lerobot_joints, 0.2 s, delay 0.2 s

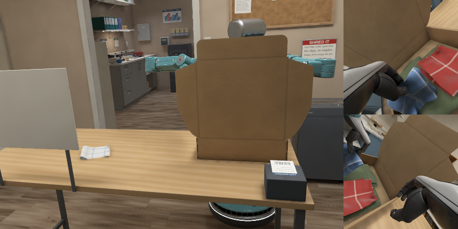R joints 114 65 -94 124 73 -55 39, 508 -203 223, 15 8 -99, 87 45 17, 36, tips 15 22 124, 21 72 125, 4 72 125. L joints 100 33 -85 118 62 -92 85, 480 90 154, -12 0 -99, -99 -2 12, 0, tips 17 -42 123, 21 -57 125, 4 -57 125. Torso joints 258. Base. Camera 1847 25 536, -93 -25 -27, -24 97 -7
{"right_j1.pos": 114.5, "right_j2.pos": 65.4, "right_j3.pos": -94.4, "right_j4.pos": 124.1, "right_j5.pos": 72.8, "right_j6.pos": -54.9, "right_j7.pos": 39.4, "right_grip.pos": 37, "right_thumb_x.pos": 14.8, "right_thumb_y.pos": 21.6, "right_thumb_z.pos": 124.5, "right_index_x.pos": 21.1, "right_index_y.pos": 72.0, "right_index_z.pos": 125.5, "right_middle_x.pos": 4.0, "right_middle_y.pos": 72.2, "right_middle_z.pos": 125.3, "left_j1.pos": 99.6, "left_j2.pos": 32.6, "left_j3.pos": -85.1, "left_j4.pos": 118.3, "left_j5.pos": 61.9, "left_j6.pos": -92.1, "left_j7.pos": 85.1, "left_grip.pos": 0, "left_thumb_x.pos": 16.6, "left_thumb_y.pos": -42.4, "left_thumb_z.pos": 122.7, "left_index_x.pos": 20.7, "left_index_y.pos": -57.4, "left_index_z.pos": 125.3, "left_middle_x.pos": 4.2, "left_middle_y.pos": -56.9, "left_middle_z.pos": 125.0, "t1.pos": 258.0, "forward.pos": 0.0, "left.pos": 0.0, "turn_left.pos": 0.0}

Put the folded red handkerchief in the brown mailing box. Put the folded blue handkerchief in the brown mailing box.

{"right_j1.pos": 114.5, "right_j2.pos": 65.4, "right_j3.pos": -94.4, "right_j4.pos": 124.1, "right_j5.pos": 72.8, "right_j6.pos": -54.9, "right_j7.pos": 39.4, "right_grip.pos": 37, "right_thumb_x.pos": 15.0, "right_thumb_y.pos": 21.5, "right_thumb_z.pos": 124.5, "right_index_x.pos": 21.1, "right_index_y.pos": 72.1, "right_index_z.pos": 125.5, "right_middle_x.pos": 4.0, "right_middle_y.pos": 72.3, "right_middle_z.pos": 125.2, "left_j1.pos": 98.8, "left_j2.pos": 31.9, "left_j3.pos": -85.2, "left_j4.pos": 114.7, "left_j5.pos": 62.0, "left_j6.pos": -90.6, "left_j7.pos": 82.5, "left_grip.pos": 0, "left_thumb_x.pos": 16.0, "left_thumb_y.pos": -49.6, "left_thumb_z.pos": 120.5, "left_index_x.pos": 20.7, "left_index_y.pos": -49.5, "left_index_z.pos": 122.2, "left_middle_x.pos": 4.0, "left_middle_y.pos": -54.2, "left_middle_z.pos": 123.1, "t1.pos": 258.0, "forward.pos": -0.1, "left.pos": -0.2, "turn_left.pos": 0.0}
